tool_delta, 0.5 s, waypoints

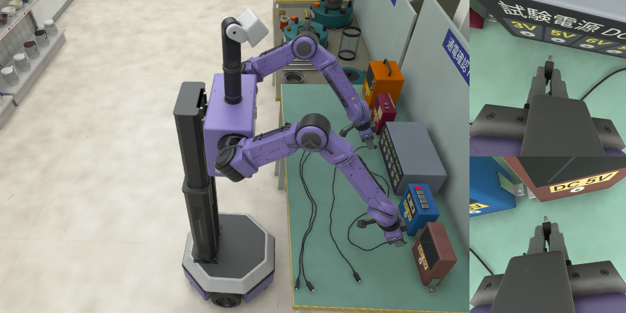R 535 1135 695, 49 87 0, -6 3 -100, 12. L 563 1146 1182, 45 89 -2, -5 0 -100, 12. Base. Camera 1204, -2 71 70, 100 2 0

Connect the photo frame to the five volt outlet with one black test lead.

R501498498497496497489 L508504512500500500489 B500500500
